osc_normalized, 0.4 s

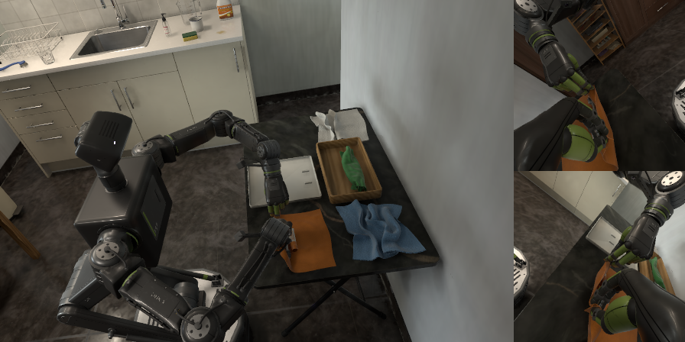R 472 -68 73, 0 0 -100, 2 100 0, 0, tips 16 41 123, 23 56 125, 6 55 125, -10 43 56, -22 42 51. L 468 77 72, 0 0 -100, -9 100 0, 0, tips 16 -43 122, 23 -54 124, 6 -54 124, -10 -43 56, -22 -42 51. Base. Camera 546 -771 1029, -10 74 -66, 99 0 -15

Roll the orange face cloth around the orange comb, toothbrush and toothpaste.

[0.050, 0.000, 0.005, -0.002, 0.001, 0.024, 0.99, 0.000, 0.000, 0.000, 0.000, 0.000, 0.000, 0.000, 0.000, 0.000, 0.000, 0.000, 0.000, 0.000, 0.000, 0.000, 0.048, -0.001, 0.007, 0.000, 0.004, -0.017, 1.00, 0.000, 0.000, 0.000, 0.000, 0.000, 0.000, 0.000, 0.000, 0.000, 0.000, 0.000, 0.000, 0.000, 0.000, 0.000, 0.000, 0.000, 0.000]
